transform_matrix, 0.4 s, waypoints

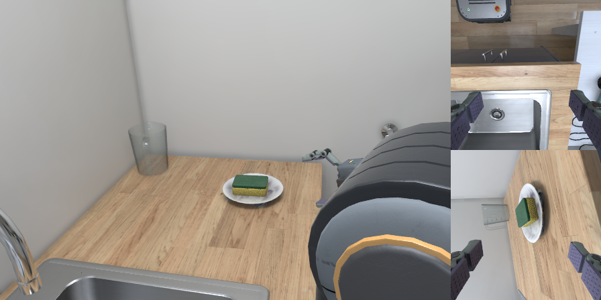R 455 -371 101, 79 -48 -37, -32 19 -93, 106. L 402 337 236, 0 0 -100, 0 100 0, 106. Camera 440 455 546, 24 -88 -40, -97 -24 -6
right matrix: -0.518 -0.316 0.795 0.455 -0.855 0.193 -0.481 -0.371 -0.001 -0.929 -0.370 0.101; gripper: 0.106
left matrix: -1.000 0.000 -0.002 0.402 0.000 1.000 0.000 0.337 0.002 0.000 -1.000 0.236; gripper: 0.106

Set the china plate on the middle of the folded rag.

done
